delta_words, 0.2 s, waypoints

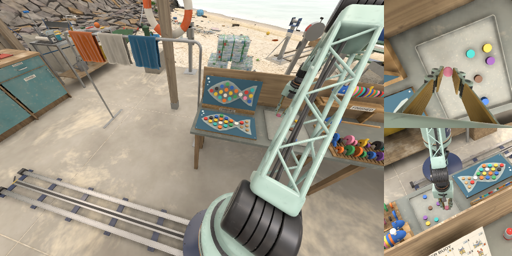R 696 690 803, 1 100 1, 73 0 -69, 30. Base. Camera 772, 0 73 68, 100 0 0

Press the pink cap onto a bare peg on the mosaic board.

R left 52 up 7 near 16 tipnear 1 tipleft 1 close 29 B500500500
